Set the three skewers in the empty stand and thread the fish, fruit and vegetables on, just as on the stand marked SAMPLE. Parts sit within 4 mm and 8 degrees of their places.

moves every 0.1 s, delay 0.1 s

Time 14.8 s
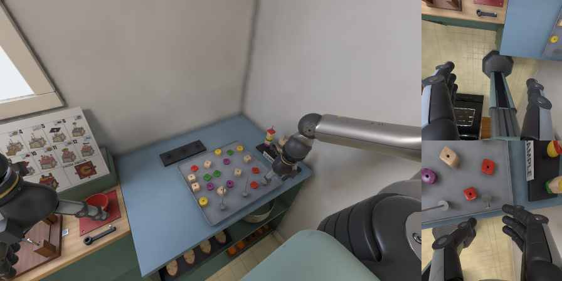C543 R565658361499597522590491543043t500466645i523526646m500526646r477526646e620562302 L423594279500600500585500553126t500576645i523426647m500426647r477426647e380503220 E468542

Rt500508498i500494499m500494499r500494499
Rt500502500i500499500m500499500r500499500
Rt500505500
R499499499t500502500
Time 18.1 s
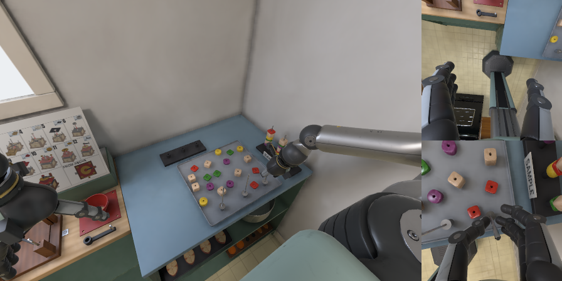C543 R560661369492592537590491542007t500489645i523525647m500513647r477525647e621563301 L423594279500600500585500553126t500576645i523426647m500426647r477426647e380503220 E468542

Rm500495499
Rt500502499m500493498
Rt500503499m500491496
R499498499t500504498m500490496
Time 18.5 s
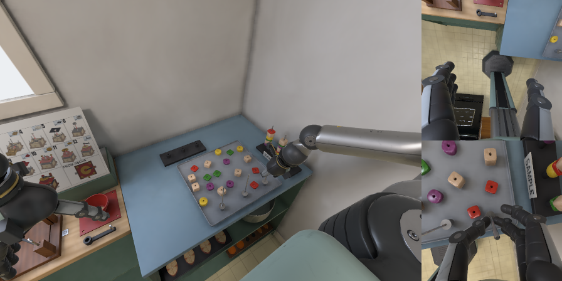C543 R560661369492592537590491542002t500489645i523525647m500508647r477525647e621563301 L423594279500600500585500553126t500576645i523426647m500426647r477426647e380503220 E468542

R500492499t500505498
R499485499t500506497m500491496
R496476499t500507497
R492470501
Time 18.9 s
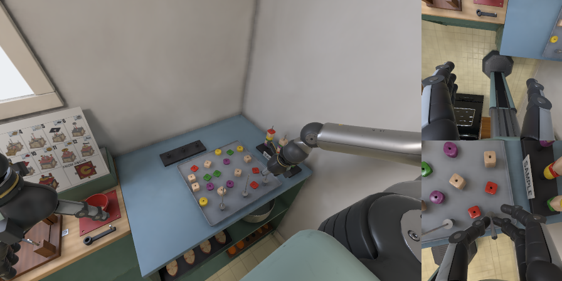C543 R560657369492592537590491542000t500489645i523525647m500507646r477525647e622563299 L423594279500600500585500553126t500576645i523426647m500426647r477426647e380503220 E468542

R481471504
R469477508
R460485512
R455492513500500500500
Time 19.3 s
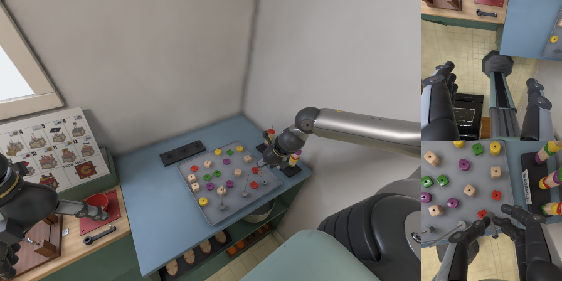C543 R550645372491592538590491542000t500489645i523525647m500507646r477525647e615560310 L423594279500600500585500553126t500576645i523426647m500426647r477426647e380503220 E468542

R453497513499500501500
R453499512
R453500512500499501500
R454501511500499501500e460493531 L500499497
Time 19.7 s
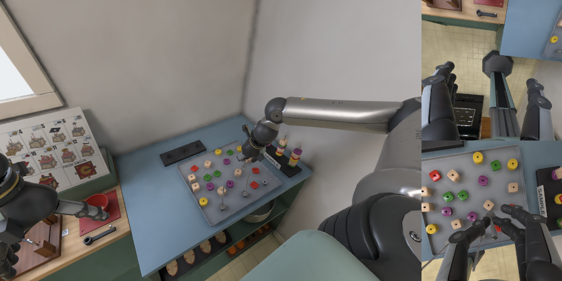C543 R529645378491593536590493542000t500489645i523525647m500507646r477525647e599556327 L423594279500600500585500553126t500576645i523426647m500426647r477426647e380503220 E468542

R454501512500499501500e458493529
R453500513500499501500e457496526
R454501512e457498522
R454501512500500501500e455498520
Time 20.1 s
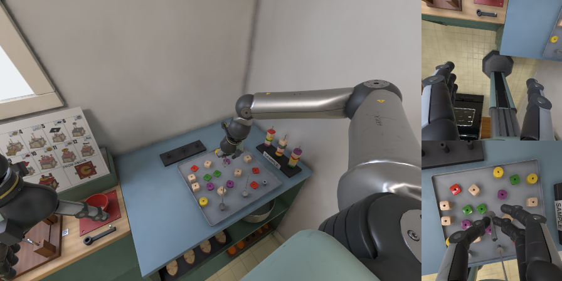C543 R509646385489593536590494543000t500489645i523525647m500507646r477525647e581554339 L423594279500600500585500553126t500576645i523426647m500426647r477426647e380503220 E468542

R454501513500500502500e457499516
R453500513500499502500
R454500512500499501500
R454501512
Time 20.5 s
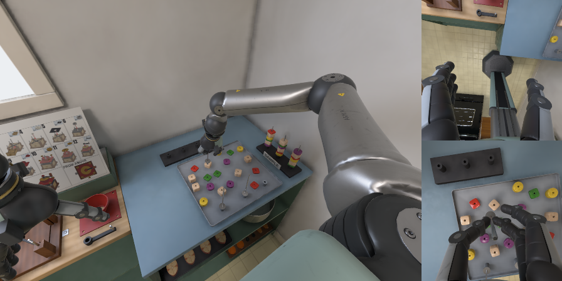C543 R488647391487593535590496544000t500489645i523525647m500507646r477525647e561554345 L423594279500600500585500553126t500576645i523426647m500426647r477426647e381503220 E468542

R454501513500500501500
R453501513
R454501512500499501500
R455501512500499501500
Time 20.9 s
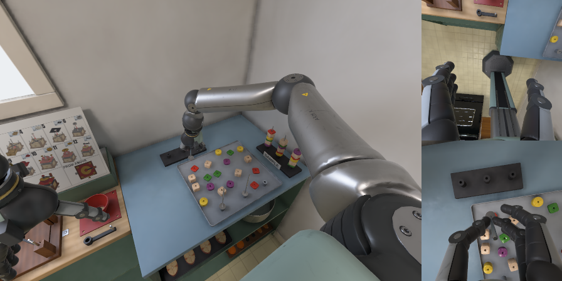C544 R468648397486593534590497544000t500489645i523525647m500507646r477525647e540556346 L423594279500600500585500553126t500576645i523426647m500426647r477426647e381503220 E468542

R457500512
R463501510500500501500
R471501507
R480499505
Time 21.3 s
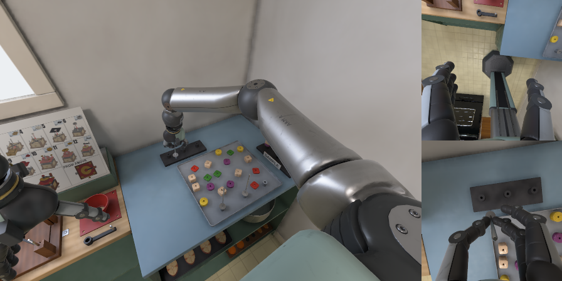C543 R450648402485593533589498545000t500489645i523525647m500507646r477525647e521559343 L424594279500600500585500553126t500576645i523426647m500426647r477426647e381503220 E468542

R487499503
R492499502
R495499501
R496499500
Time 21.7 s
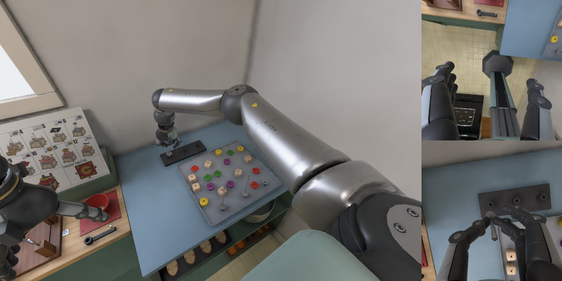C543 R444648404485593534589498545000t500489645i523525647m500507646r477525647e515560341 L424594279500600500585500553126t500576645i523426647m500426647r477426647e381503220 E468542

hold
hold
hold
hold
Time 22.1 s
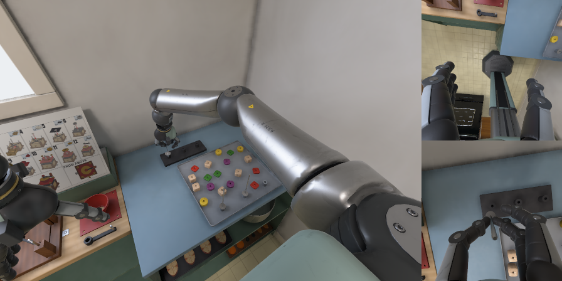C543 R443649404485593534589498545000t500489645i523525647m500507646r477525647e514560341 L424594279500600500585500553126t500576645i523426647m500426647r477426647e381503219 E468542

hold
R501499499
hold
hold
hold
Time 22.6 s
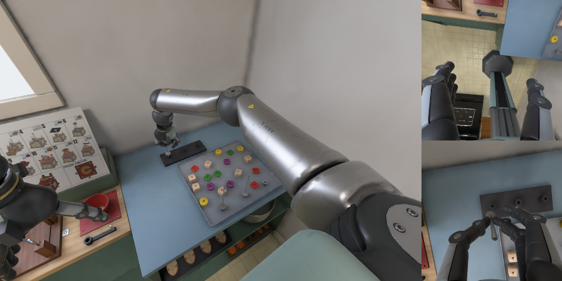C543 R443649404485593534589498545000t500489645i523525647m500507646r477525647e514560341 L424594279500600500585500553126t500576645i523426647m500426647r477426647e381503219 E468542

hold
hold
R503499499
hold
hold
